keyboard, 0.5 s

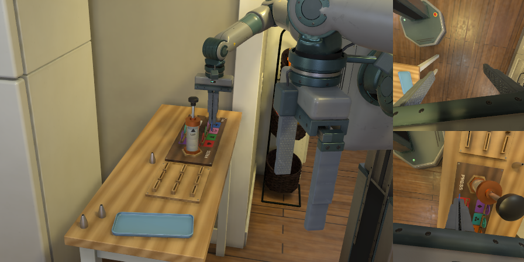R 75 619 1418, 1 100 -1, -98 1 19, 2. L 154 333 519, 0 100 0, 12 0 -99, 128. Base. Camera 1548, 1 42 91, 100 -3 0

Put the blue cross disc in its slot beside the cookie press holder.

R> d1 f6 w139 x2
